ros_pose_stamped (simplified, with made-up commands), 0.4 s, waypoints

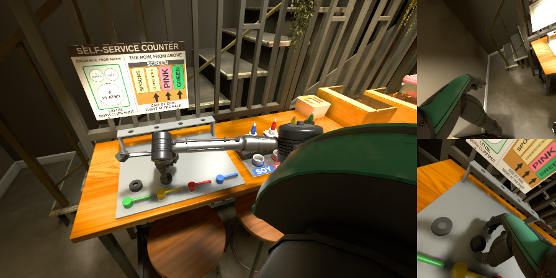R 487 -269 53, 1 -1 -100, 84 -53 2, 52, tips 15 13 125, 24 80 126, 6 80 125, -10 41 66, -21 39 59. L 326 375 537, 0 0 -100, -100 0 0, 96, tips 15 12 123, 21 -106 124, 4 -106 125, -13 -107 122, -28 -104 102. Base. Head -45 36. Camera 67 -62 524, 57 -57 -59, -71 -71 1
right_pose: {position: {x: 0.4871, y: -0.2692, z: 0.0529}, orientation: {x: 0.876, y: 0.482, z: 0.005, w: 0.007}}
right_gripper: {position: 0.0517}
right_thumb: {thumb_x: 0.0151, thumb_y: 0.0134, thumb_z: 0.1247}
right_index: {index_x: 0.0241, index_y: 0.0803, index_z: 0.1256}
right_middle: {middle_x: 0.0061, middle_y: 0.0799, middle_z: 0.1255}
right_ring: {ring_x: -0.0095, ring_y: 0.0405, ring_z: 0.0660}
right_little: {little_x: -0.0215, little_y: 0.0388, little_z: 0.0594}
left_pose: {position: {x: 0.3255, y: 0.3752, z: 0.5371}, orientation: {x: 0.707, y: -0.708, z: -0.001, w: 0.001}}
left_gripper: {position: 0.0960}
left_thumb: {thumb_x: 0.0150, thumb_y: 0.0120, thumb_z: 0.1231}
left_index: {index_x: 0.0211, index_y: -0.1057, index_z: 0.1242}
left_middle: {middle_x: 0.0040, middle_y: -0.1062, middle_z: 0.1253}
left_ring: {ring_x: -0.0126, ring_y: -0.1069, ring_z: 0.1215}
left_little: {little_x: -0.0282, little_y: -0.1044, little_z: 0.1022}
base: {forward: 0.0000, left: 0.0000, turn_left: 0.000}
head: {pan: -0.785, tilt: 0.627}

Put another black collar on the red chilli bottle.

right_pose: {position: {x: 0.4865, y: -0.2683, z: 0.0369}, orientation: {x: 0.874, y: 0.486, z: -0.001, w: 0.003}}
right_gripper: {position: 0.0516}
right_thumb: {thumb_x: 0.0152, thumb_y: 0.0133, thumb_z: 0.1247}
right_index: {index_x: 0.0241, index_y: 0.0805, index_z: 0.1256}
right_middle: {middle_x: 0.0060, middle_y: 0.0800, middle_z: 0.1255}
right_ring: {ring_x: -0.0095, ring_y: 0.0406, ring_z: 0.0661}
right_little: {little_x: -0.0215, little_y: 0.0393, little_z: 0.0592}
base: {forward: -0.0001, left: 0.0001, turn_left: 0.000}
